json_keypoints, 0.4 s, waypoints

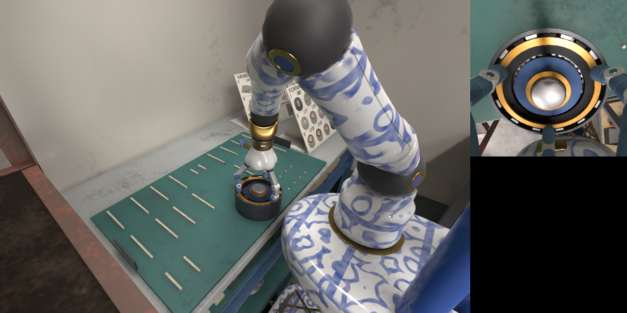R 353 11 85, 2 -1 -100, -70 -72 -1, 107, tips 0 -61 147, 53 31 146, -54 31 146. Base. Camera 40 482 562, 55 -63 -54, -76 -65 -1
{"arm": {"points": [351.6, 11.7, 204.7, 397.6, 56.5, 85.1, 309.2, -34.7, 84.4], "thumb": [0.0, -61.4, 146.8], "index": [52.9, 30.8, 146.2], "middle": [-53.8, 30.8, 146.2]}, "base": [0.0, 0.0, 0.000]}

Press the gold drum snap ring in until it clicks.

{"arm": {"points": [351.7, 11.1, 186.3, 397.2, 56.6, 66.7, 308.9, -34.6, 65.8], "thumb": [0.0, -61.4, 147.0], "index": [53.4, 30.8, 146.9], "middle": [-52.8, 30.8, 146.2]}, "base": [-0.1, -0.1, 0.000]}
